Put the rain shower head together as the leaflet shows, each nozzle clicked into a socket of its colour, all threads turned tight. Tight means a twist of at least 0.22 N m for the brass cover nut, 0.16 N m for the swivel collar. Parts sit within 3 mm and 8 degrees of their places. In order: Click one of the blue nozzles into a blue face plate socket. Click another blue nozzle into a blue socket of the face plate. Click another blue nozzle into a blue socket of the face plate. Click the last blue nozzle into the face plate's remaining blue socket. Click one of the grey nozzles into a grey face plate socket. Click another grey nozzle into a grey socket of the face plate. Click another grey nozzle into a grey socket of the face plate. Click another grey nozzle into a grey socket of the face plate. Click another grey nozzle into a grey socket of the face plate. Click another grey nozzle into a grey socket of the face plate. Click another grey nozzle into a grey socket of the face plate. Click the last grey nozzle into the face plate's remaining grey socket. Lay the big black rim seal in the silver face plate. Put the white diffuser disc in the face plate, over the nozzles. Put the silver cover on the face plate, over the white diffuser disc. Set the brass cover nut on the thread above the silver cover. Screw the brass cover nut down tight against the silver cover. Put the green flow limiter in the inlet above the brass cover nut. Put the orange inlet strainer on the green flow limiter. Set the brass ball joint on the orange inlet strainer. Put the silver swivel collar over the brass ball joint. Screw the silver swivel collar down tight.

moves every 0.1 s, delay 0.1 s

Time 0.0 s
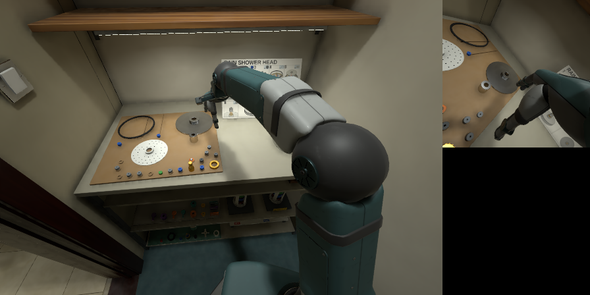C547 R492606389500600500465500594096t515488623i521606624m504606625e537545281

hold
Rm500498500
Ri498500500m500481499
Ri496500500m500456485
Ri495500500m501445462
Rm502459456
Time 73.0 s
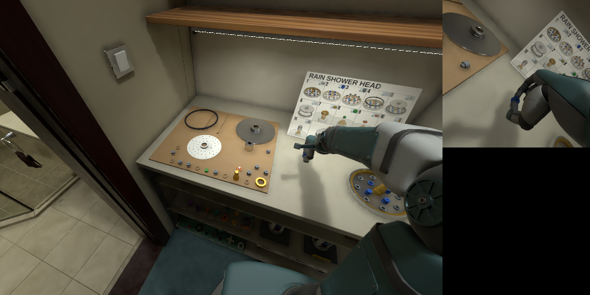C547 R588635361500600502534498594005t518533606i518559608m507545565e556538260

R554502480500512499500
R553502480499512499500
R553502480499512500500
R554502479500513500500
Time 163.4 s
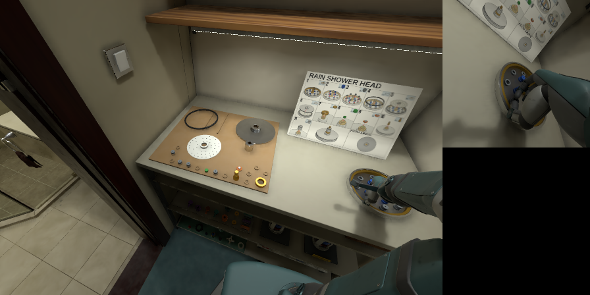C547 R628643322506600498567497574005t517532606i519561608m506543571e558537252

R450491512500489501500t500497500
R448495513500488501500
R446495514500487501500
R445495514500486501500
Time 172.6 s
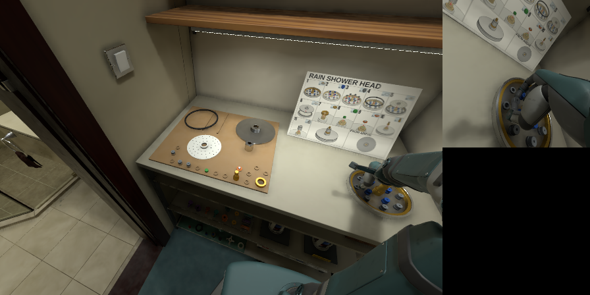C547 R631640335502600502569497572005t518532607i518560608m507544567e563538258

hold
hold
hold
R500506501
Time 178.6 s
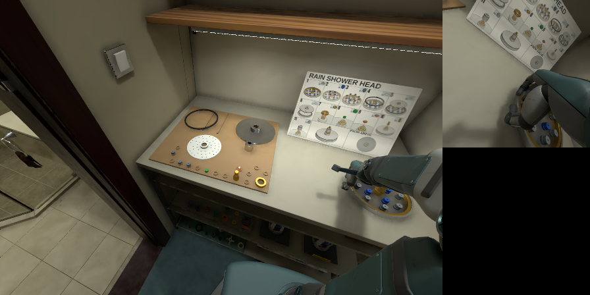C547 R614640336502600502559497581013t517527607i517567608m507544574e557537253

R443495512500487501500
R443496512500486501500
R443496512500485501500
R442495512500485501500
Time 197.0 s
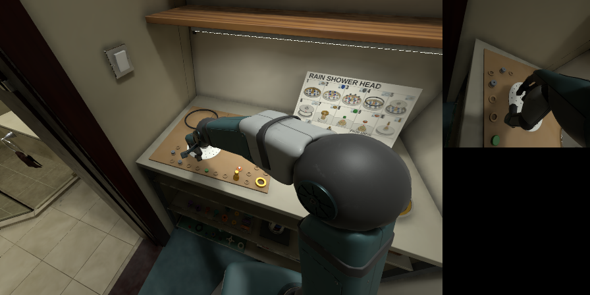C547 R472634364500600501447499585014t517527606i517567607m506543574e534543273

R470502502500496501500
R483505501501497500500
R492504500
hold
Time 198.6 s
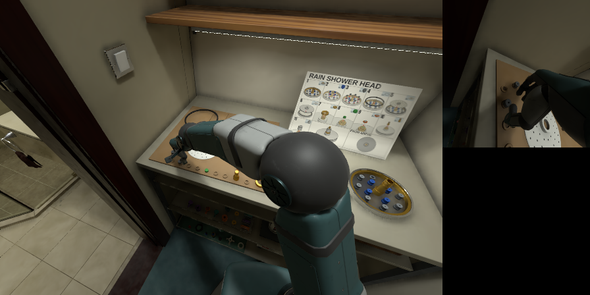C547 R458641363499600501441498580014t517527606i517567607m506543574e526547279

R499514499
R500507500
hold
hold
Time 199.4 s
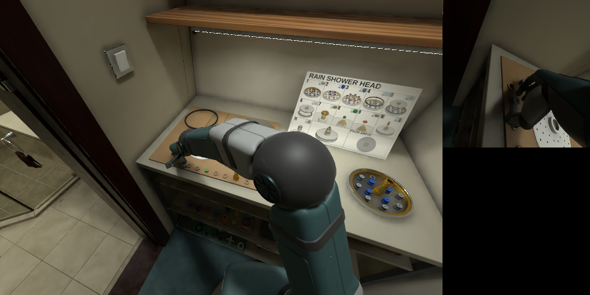C547 R458646363499600501440499580011t517529606i517566608m506543574e524549281

Ri501495500
Rt500501500i501495500
Rt500497500i501495500
Rt500498499i500499499
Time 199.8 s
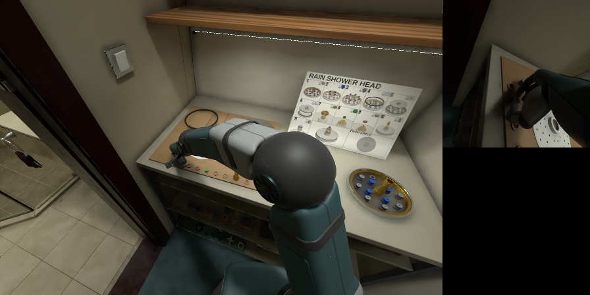C547 R458646363499600501440499580005t517532607i518560608m506543574e524549281

Rt500502498i500498498m500500498
Ri500498498m500500497
Rt500504499i500497499m500500497
Rm500500497
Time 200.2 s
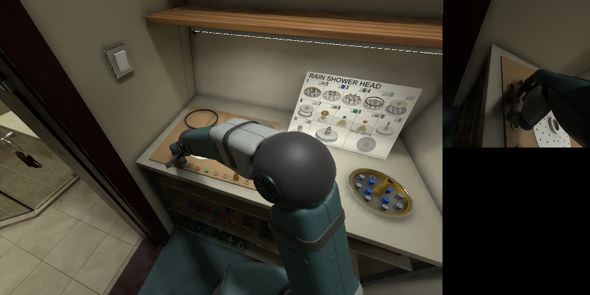C547 R458646363499600501440499580005t518532606i518559607m506543572e524549281

Ri500496499m500500497
Ri501496498m500500497
R500497500m500500497
R500491500
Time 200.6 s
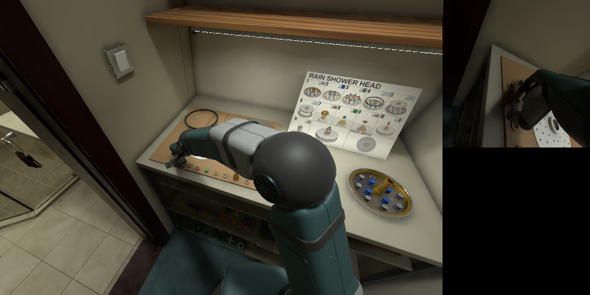C547 R458645363499600501440499580004t518533606i518560608m507543568e524549281

R504487499m500500497
R510489498500501500500
R521491498500503500500
R535491496500505500500
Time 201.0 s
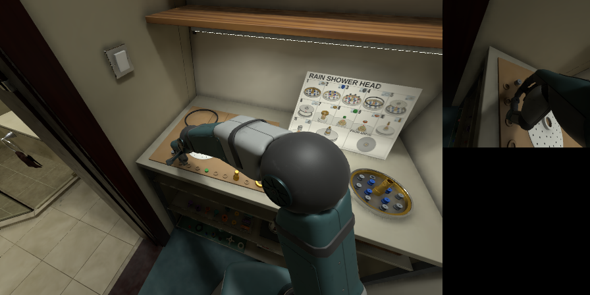C547 R461641362499600501441498581004t518533606i518560608m507544565e526547279

R546491494500507500500
R551491494500508500500
R552491494499509499500
R553490494499509499500
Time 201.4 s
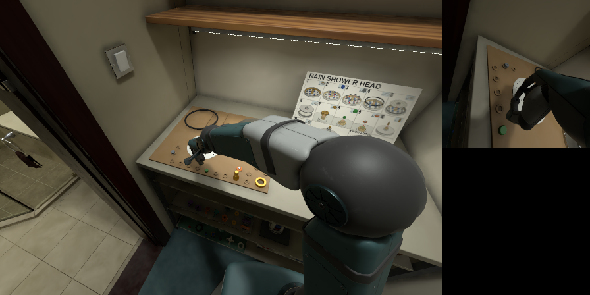C547 R480637360499600501451498587004t518533606i518560608m507543565e535542271

R554490494499509499500
R554491494499510499500
R555491495500511499500
R555490495500511499500
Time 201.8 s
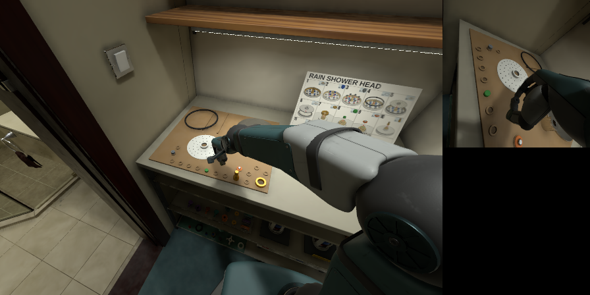C547 R502633357499600501464499593004t518533606i518559608m507543565e544538261

R555490494499512499500
R555491494499512499500
R555491494500513499500
R556490495500513500500
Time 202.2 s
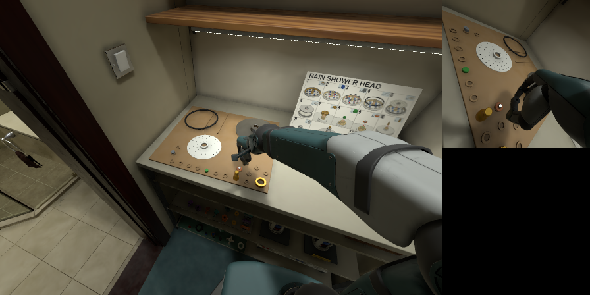C547 R524629354499600501480499598004t518533606i518559608m507543565e550536251

R556491495499514499500
R556492494499514499500
R556493493500514499500
R557493493500514499500
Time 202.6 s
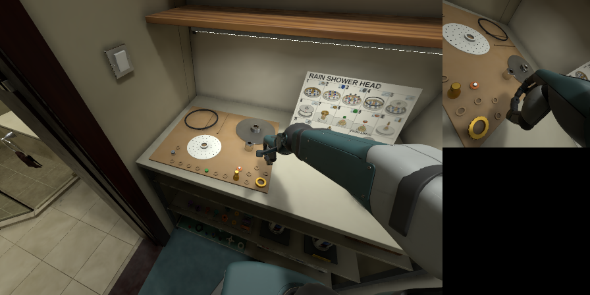C547 R547625351499600500501500600004t518533606i518559608m507543565e551536243

R557494494499515499500
R558495494499515500500
R558497493499515499500
R558497492500514499500
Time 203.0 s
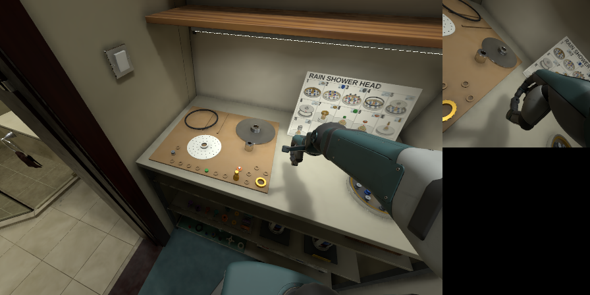C547 R572623348499600500525501597004t518533606i518559608m507543565e550536241

R557498492500514499500
R557499492500514500500
R558500492499514500500
R558500492499513499500
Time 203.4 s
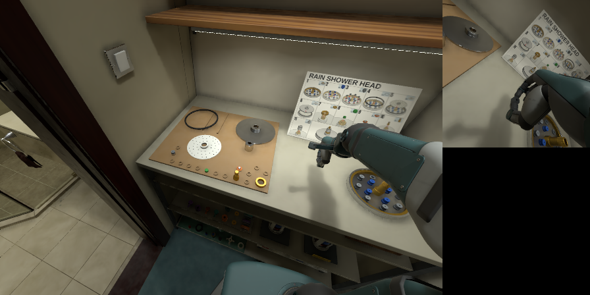C547 R592622346499600500542501591004t518533606i518559608m507543565e550536243

R557500492500513499500
R557500492500512499500
R557500492500512499500
R557500491500511500500
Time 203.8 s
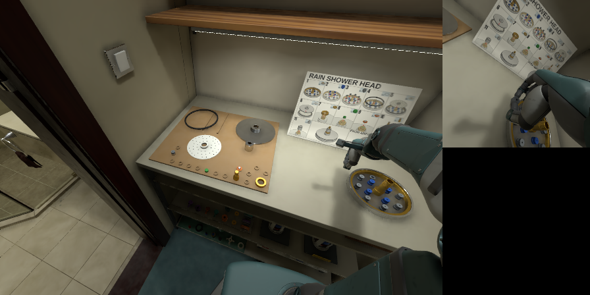C547 R615622343499600499558501581004t518533606i518559608m507543565e554536250

R556500491499511500500
R556500491500510500500
R557501491500510499500
R556501491500509499500
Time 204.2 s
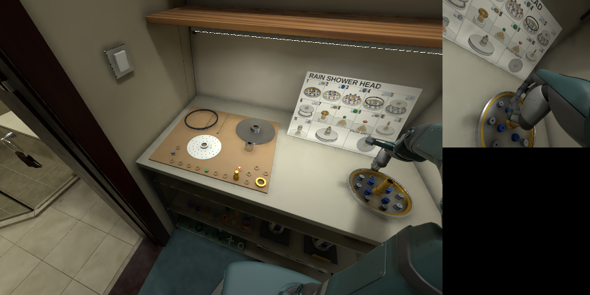C547 R640622340498600499571502570004t518533606i518559608m507543565e565538259

R554506492500508500500
R549516493500507500500
R537527494500505499500
R521535496500503499500
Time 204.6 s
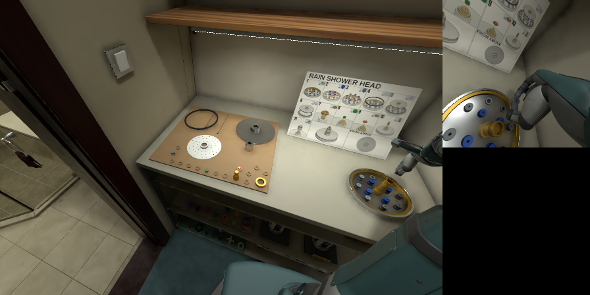C547 R658627338498600499578503563004t518533606i518559608m507543565e574542264

R509532498
R503523499
R501514499
hold
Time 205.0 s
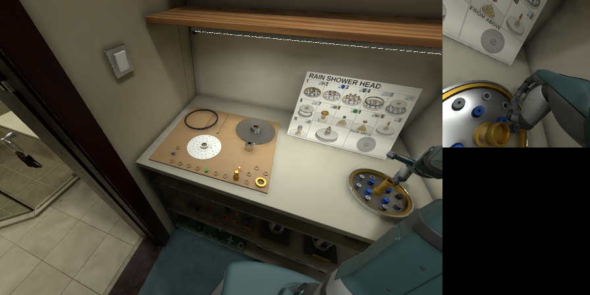C547 R662639337498600499579502561004t518533606i518559608m507543565e581545268

hold
hold
hold
hold
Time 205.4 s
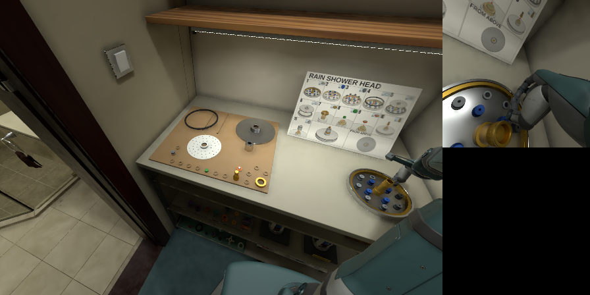C547 R662640337498600499579502561004t518533606i518559608m507543565e581545269

hold
hold
hold
hold
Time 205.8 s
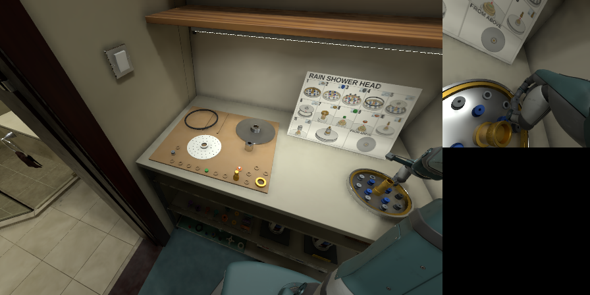C547 R662640337498600499579502561004t518533606i518559608m507543565e581545269

hold
R499505500501500499500
R499510500502500498500
R499512500
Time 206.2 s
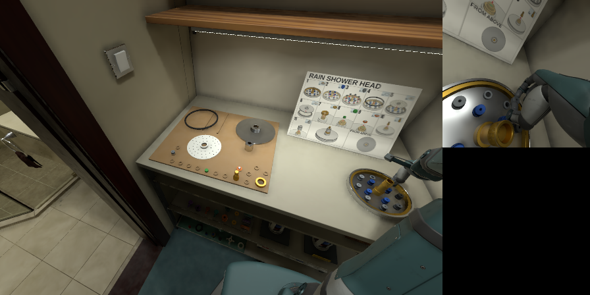C547 R662641337499600500579500561004t518533606i518559608m507543565e581545269

R500511501
hold
R500502500
hold
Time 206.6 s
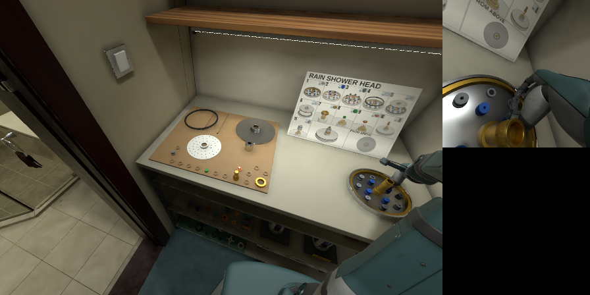C547 R662645337500600501579499561004t518533606i518559608m507543565e582546270

hold
Rt499501499m500501500
Rt500501500i500499500
Rt500499500i500501500m500499500
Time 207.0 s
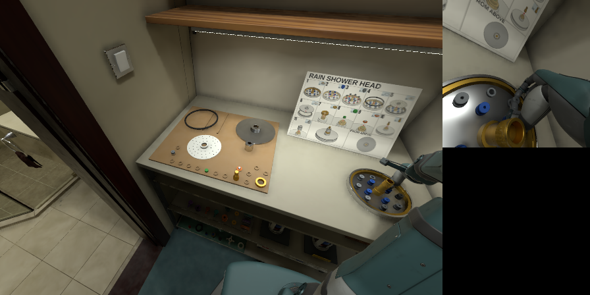C547 R662645337500600501579499561004t518533606i518559608m507544565e582546270

Rt500496501i500503500m500499500
Rt500495501i500504499
Rt500497500i500503500
Rt500500499i499503500m500500504
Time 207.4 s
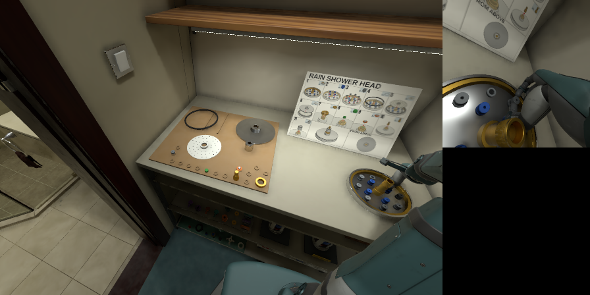C547 R662645337500600501579499561010t518528607i518563608m507543565e582546270

Rm500500506
R500499500t500501500m500500506
R500495500m500500505
R500490500
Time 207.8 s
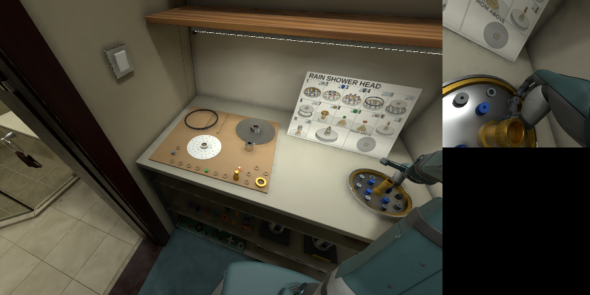C547 R662644337500600501579499561010t518529606i517565608m507543571e582546270

R500492498499500501500m500501503
R500496497498500502500
hold
hold
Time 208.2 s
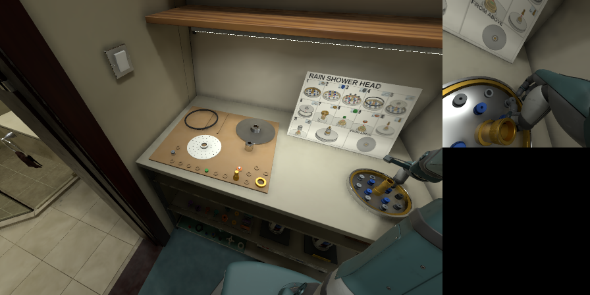C547 R662642336499600499579502561011t518529607i517565608m507544574e581545269

hold
Rt500505500i501495500
hold
Ri501495500
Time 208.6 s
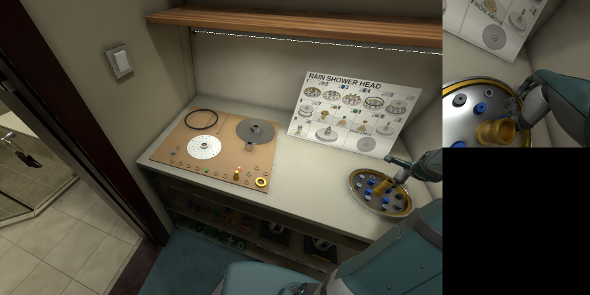C547 R662642336499600499579502561007t518531607i518563608m507544574e581545269

Ri500495500
Rt500501500i500495500
Rt500497500i500495500
Rt500496500i501495500
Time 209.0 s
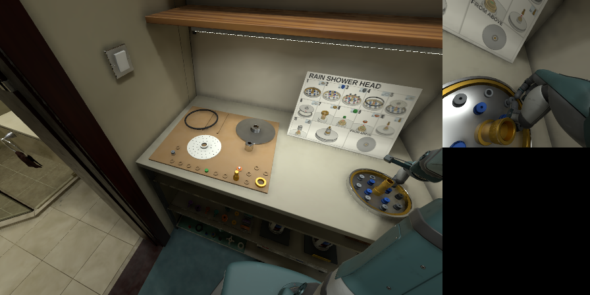C547 R662642336499600499579502561001t518534607i518557608m507544574e581545269

Ri501495500
Rt500502499i500499499
Rt500506498i500498498m500500498
Rt500505500i500498500m499500500
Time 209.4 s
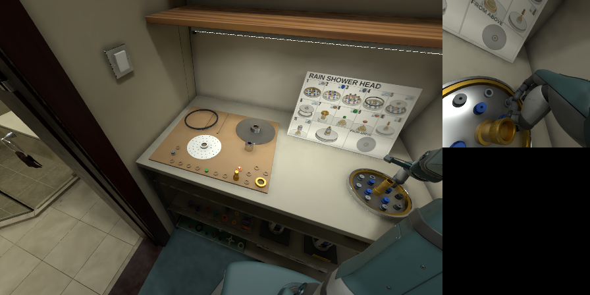C547 R662642336499600499579502561000t518534606i519553607m507544574e581545269

Rt500504501
Rt500504501m500500501
Rt500504500
R501501500t500505500
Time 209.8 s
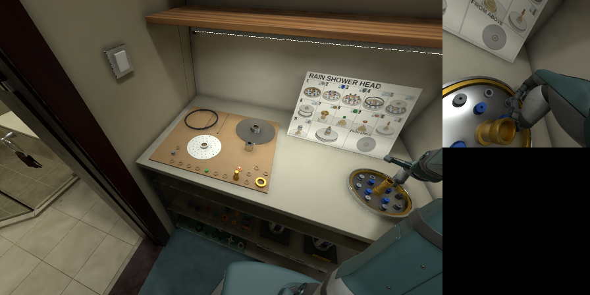C547 R662642336499600499579502561000t518538607i519551608m506544574e581545269

R501504500t500502499
R501506500i500497498m500500499
R500507500t500502498m500500497
R500509499t501504497i501495497
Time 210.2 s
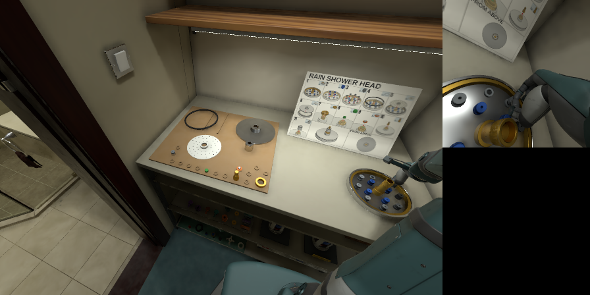C547 R662643336499600499579501561000t517540606i519551607m507544573e582546269

R499511498t501507496i501494496m500500497
R499515498t501507497i501494497m500500497
R499518498m500500497
R499518498m500500497
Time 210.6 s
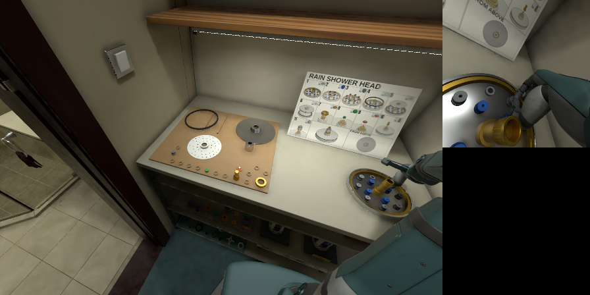C547 R663645337500600500579500561000t518540605i520550606m507544570e583546270

R499517498m500500497
Rm500500497
Rm500500497
Rm500500497
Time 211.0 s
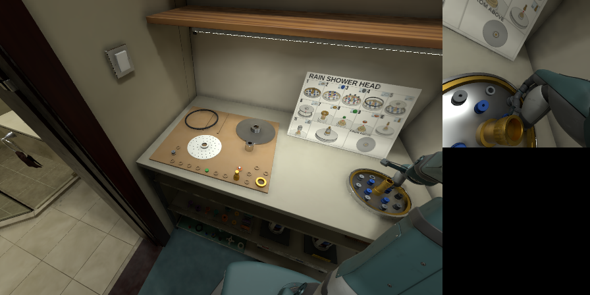C547 R663645337500600501579500561000t518540604i520550605m507544566e584546271

R499512498t501505499i501496499m500500499
R499504498t500498501i499504501m500499503
R500489499t500490502i498513502m500500506
R500468499t500487503i498516502m500500506
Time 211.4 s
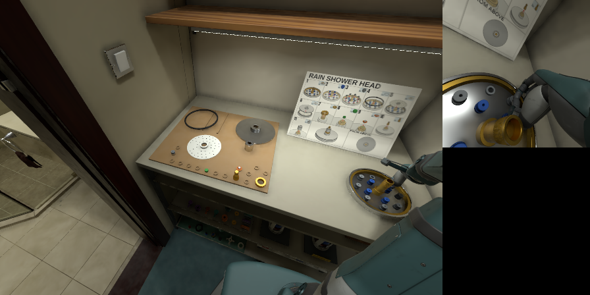C547 R662645336499600499579502561000t518539605i520552606m507543566e582546270

R496453500i498512502
R487451501500498500500t500495500i499506501m499500505
R474462505500495500500
R459479509500493500500
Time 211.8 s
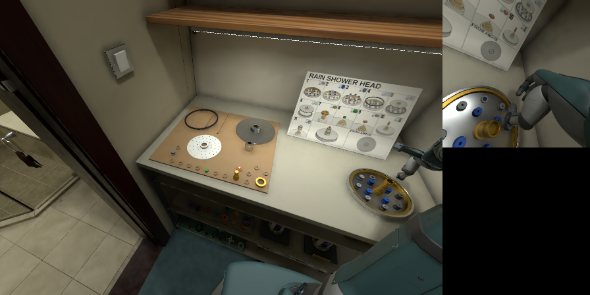C547 R658626337499600499578501563013t518527607i517567608m506543573e576542265

R450492511500492500500m500500501
R447498512500491500500
R446500512500490500500
R446501512500489500500
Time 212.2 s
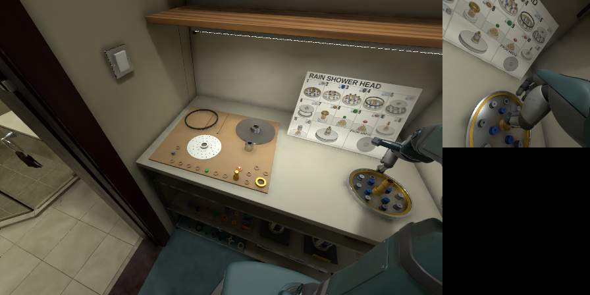C547 R635623341500600499568501574013t518527606i517567608m506543574e562538257

R445501513500489500500
R445501513500489501500
R444502514500488501500
R444502514500488501500
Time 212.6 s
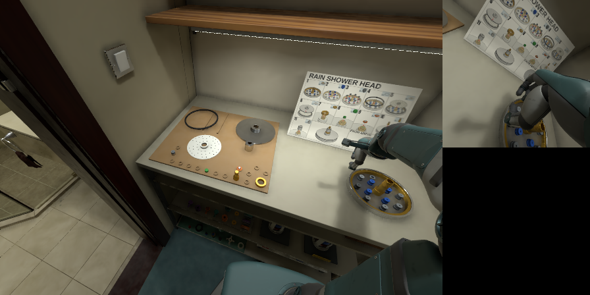C547 R615623345500600499556500583013t518527606i517567608m506543574e556537253

R444503513500487501500
R443503513501487500500
R443503514501486500500
R443504514500486501500
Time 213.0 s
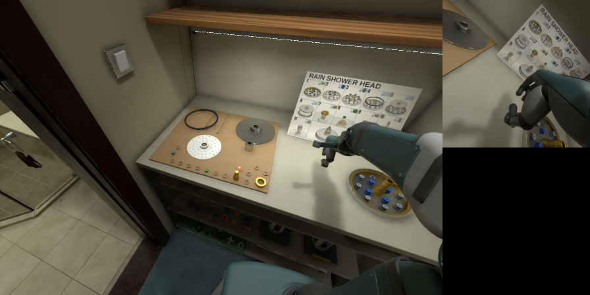C547 R592624350501600500539500592013t518527606i517567608m506543574e552536248

R443505513500486501500
R443504513500486501500
R443503513500486501500
R443504513501486501500
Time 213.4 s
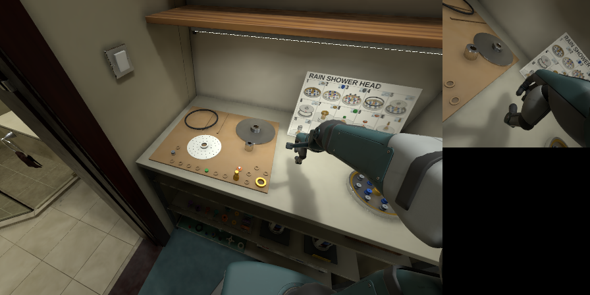C547 R569625355501600500519500598013t518527606i517567608m506543574e551536247

R442505512501486501500
R442505512500486501500
R442504513500487501500
R442504512501487501500
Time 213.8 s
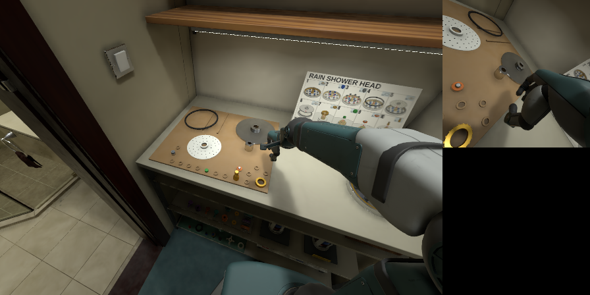C547 R546627360501600500498500600013t518527606i517567608m506543574e551536250

R442504511501487501500
R442504511500488501500
R442504512500488501500
R442504512501488501500
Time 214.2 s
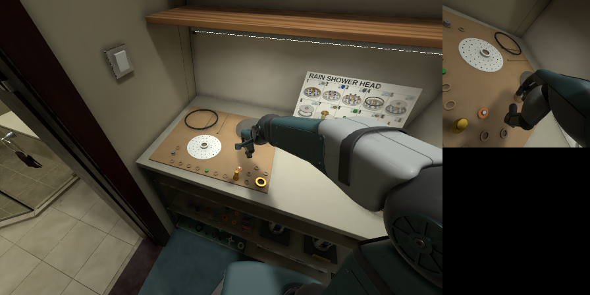C547 R520629365500600500477500597013t518527606i517567608m506543574e547538260

R443504511501489501500
R443504511501490501500
R443505511501490501500
R443505511500490501500
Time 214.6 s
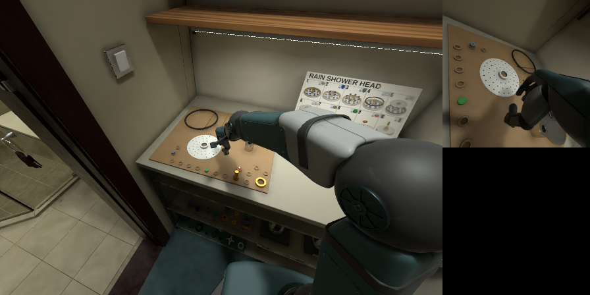C547 R500630369500600501464499593013t518527606i517567608m506543574e543540268

R443504511500491501500
R443504511501492501500
R443504510501492501500
R444505510501492501500
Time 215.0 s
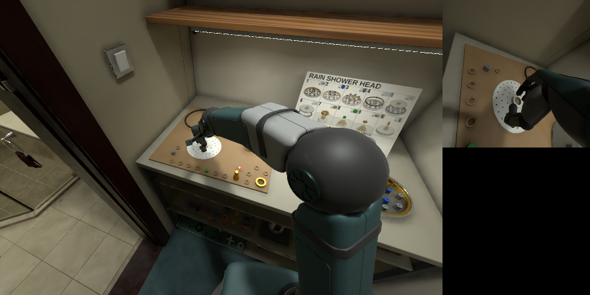C547 R476632374500600501452499588013t518527606i517567608m506543574e534544278

R447505510500493501500
R452504509500494501500
R463504506501495501500
R477506503
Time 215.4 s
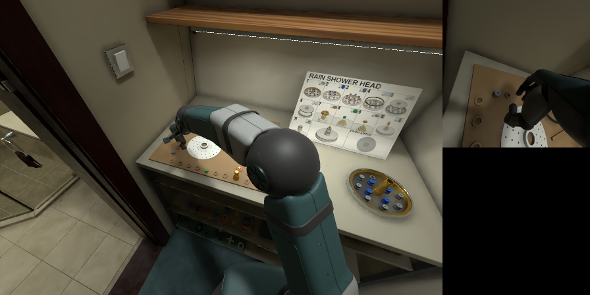C547 R455634378500600501443499582013t518527606i517567608m506543574e523552286

R489505501
R496503501
R499501500500500500500
hold
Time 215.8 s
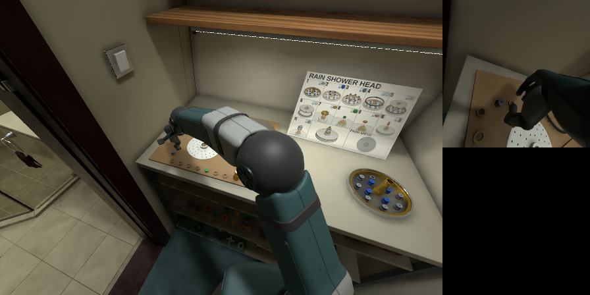C547 R451635379499600501442498582013t518527606i517567608m506543574e520555289

hold
hold
hold
hold
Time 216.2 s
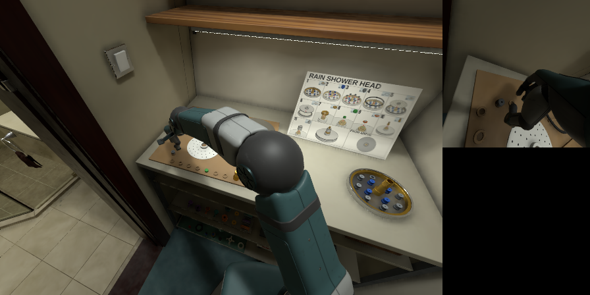C547 R451636379499600501442498582013t518527606i517567608m506543574e520555289

hold
hold
hold
hold
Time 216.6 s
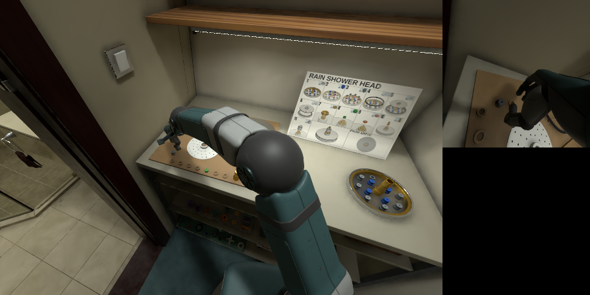C547 R451636379499600501442498582013t518527606i517567608m506543574e520555289

hold
R497505498500499500500
R494511496500498500500
R493517495500498500500
